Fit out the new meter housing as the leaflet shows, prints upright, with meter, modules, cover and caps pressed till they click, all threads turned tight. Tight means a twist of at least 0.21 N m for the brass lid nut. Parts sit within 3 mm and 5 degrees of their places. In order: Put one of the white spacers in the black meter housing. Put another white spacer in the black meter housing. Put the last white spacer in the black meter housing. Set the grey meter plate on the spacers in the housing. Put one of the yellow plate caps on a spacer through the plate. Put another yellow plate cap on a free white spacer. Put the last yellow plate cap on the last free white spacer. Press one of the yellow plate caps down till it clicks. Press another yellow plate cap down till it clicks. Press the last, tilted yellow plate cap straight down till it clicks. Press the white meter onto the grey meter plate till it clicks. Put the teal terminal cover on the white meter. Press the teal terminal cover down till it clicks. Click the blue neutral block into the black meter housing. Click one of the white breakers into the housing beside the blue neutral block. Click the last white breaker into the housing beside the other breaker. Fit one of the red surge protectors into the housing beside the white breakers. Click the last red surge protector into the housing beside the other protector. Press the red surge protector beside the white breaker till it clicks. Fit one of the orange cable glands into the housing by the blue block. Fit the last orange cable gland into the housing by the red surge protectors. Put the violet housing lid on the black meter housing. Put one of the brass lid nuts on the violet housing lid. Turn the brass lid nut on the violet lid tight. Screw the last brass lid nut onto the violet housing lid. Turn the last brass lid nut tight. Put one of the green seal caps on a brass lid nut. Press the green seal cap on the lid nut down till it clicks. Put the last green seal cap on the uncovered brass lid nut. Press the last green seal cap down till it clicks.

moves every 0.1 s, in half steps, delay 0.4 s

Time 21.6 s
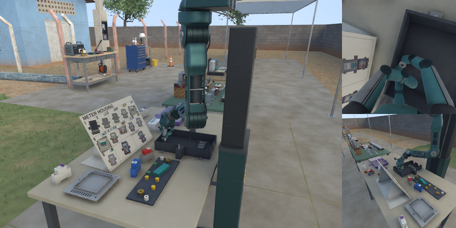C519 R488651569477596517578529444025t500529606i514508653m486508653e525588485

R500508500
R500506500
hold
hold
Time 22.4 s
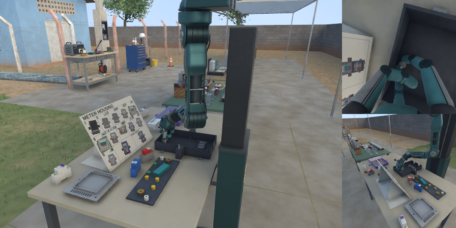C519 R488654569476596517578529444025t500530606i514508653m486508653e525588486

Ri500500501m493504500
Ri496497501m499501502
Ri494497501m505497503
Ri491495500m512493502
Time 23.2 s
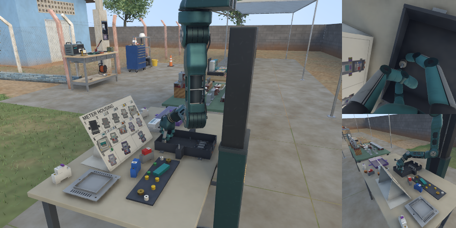C519 R488653569476596517578529444038t500530606i521512653m476514654e525588486

Rm493504498
R501498504m488507498
R502482501501498498500m488507498
R501466498507490494500m493504499
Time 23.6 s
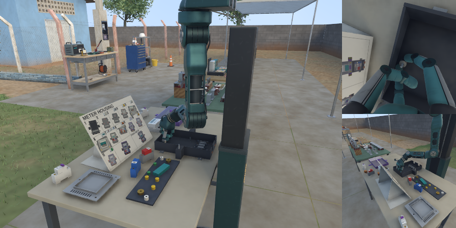C519 R488654569476596517578529444029t500529606i520512653m486508655e525588486

R502468491514472483500i501501500m499500500
R504478486523454470500m503498500
R502484485531440464500
R500488487535432463500m502499500
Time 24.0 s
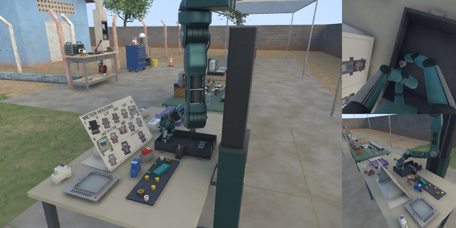C519 R489650569478596518580528447039t500530606i521512653m475514652e525588485

R497488490535430463500
R494486495535428465500
R489484497536426466500
R484482496537426468500
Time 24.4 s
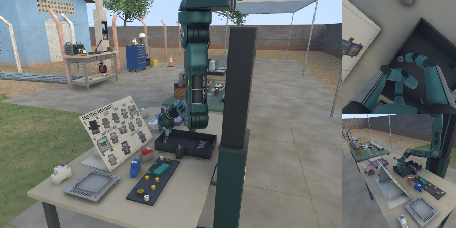C519 R490646567491594533599512491037t500529606i522513653m478513652e527588482

R482482495535426469500
R479482494535424471500
R474482491533424471500
R471482488531424472500
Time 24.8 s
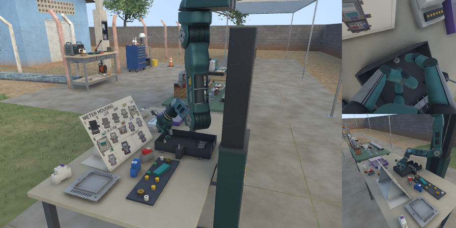C519 R487642566490584554589483543037t500529606i522513653m478513652e529587480

R473484485530422474500
R473486481528420475500
R471490473528420475500
R472492469526420476500
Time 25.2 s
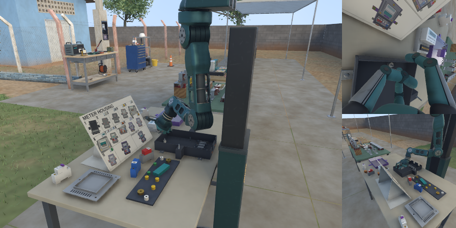C519 R482638564473572564546452574037t500530606i522513653m478513652e531587480

R477494463522418477500
R481496458520418477500
R486498452517416478500
R489500447515414479500
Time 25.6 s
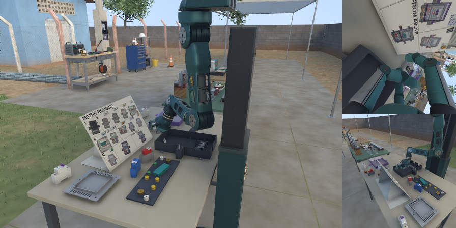C519 R475636558449567554489432573037t500529606i522513653m478513652e532587480

R494502445513414481500
R500504444511414482500
R506504444509414483500
R509504445508416485500
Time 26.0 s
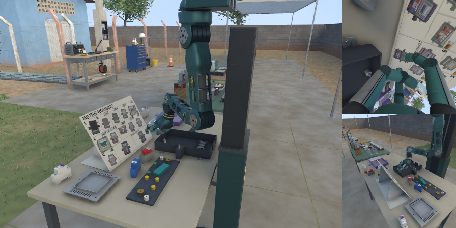C519 R472635547434571526441430540037t500530606i522513653m478513652e532587482

R510502457507432489500
R512502469504448493500
R511502474503454495500
R509500474503456495500
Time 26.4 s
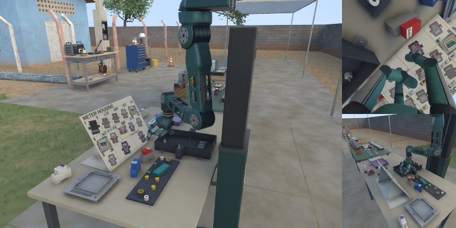C519 R473636534438578490423438489037t500529606i522513653m478513652e533588484

R510500476505456494500
R511502480503456497500
R511502480503458497500
R511502480503458497500
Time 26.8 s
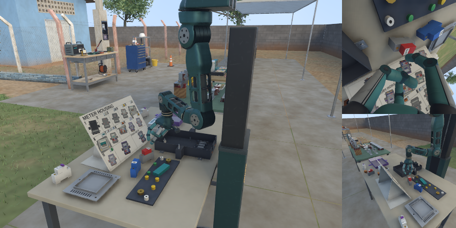C519 R476637528449581471430442459037t500530606i522513653m478513652e533588485

R509502483503456497500
R510502485503456497500
R511502486504456499500
R509502489504458499500
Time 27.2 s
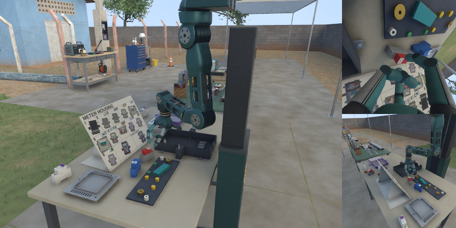C519 R479637523463584459445445437037t500529606i522513653m478513652e534588486

R510504491504458499500
R508506493506456500500
R508506493506456500500
R508504493506458498500
